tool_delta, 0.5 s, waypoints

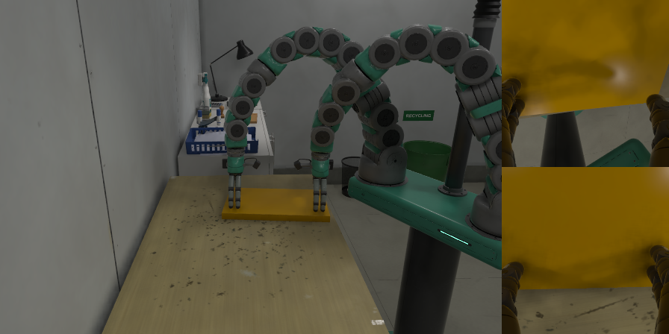R -53 581 1250, 0 100 -6, -5 -6 -100, 126, tips 0 -75 145, 12 74 147, -12 74 146. L 221 559 1219, 1 98 21, 5 -21 98, 126, tips 0 75 146, 12 -74 147, -12 -73 146. Camera 610, 0 35 94, 100 0 0

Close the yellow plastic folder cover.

R497492504500500506500t500500501i500499500m500500501 L505492504500499506500t500499500i500501499m500500500
